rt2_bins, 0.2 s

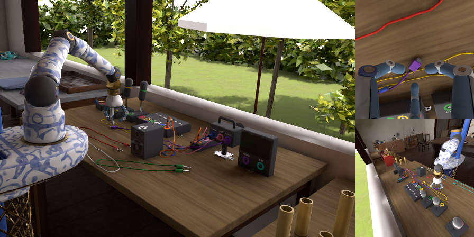R 537 274 794, 1 0 -100, 73 68 0, 45, tips 0 -30 132, 26 15 133, -26 15 133. Base. Camera -421 -1157 1376, 67 68 -31, 72 -69 5

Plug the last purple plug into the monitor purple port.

0 128 129 121 128 128 123 175 128 128 128 128 128 128 128 128 128 128 128 128
